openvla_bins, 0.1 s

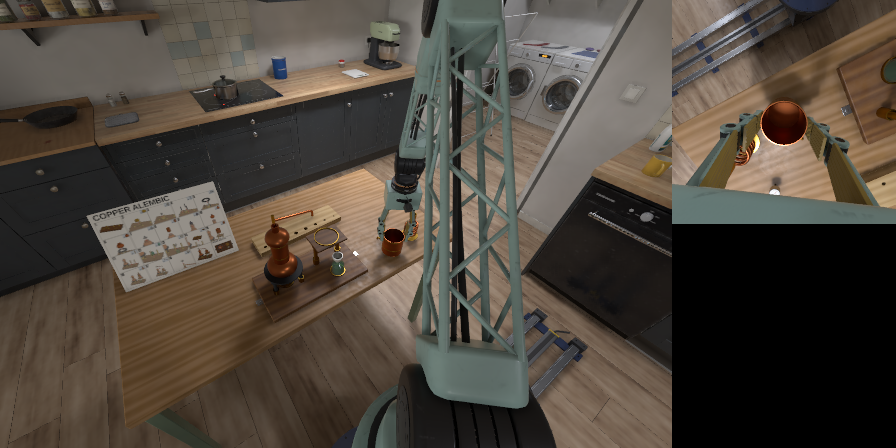R 236 45 1139, 0 73 68, -100 -2 2, 83. Base. Camera 898, 0 -73 -68

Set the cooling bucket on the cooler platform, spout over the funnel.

124 124 122 128 121 121 107 128 128 128
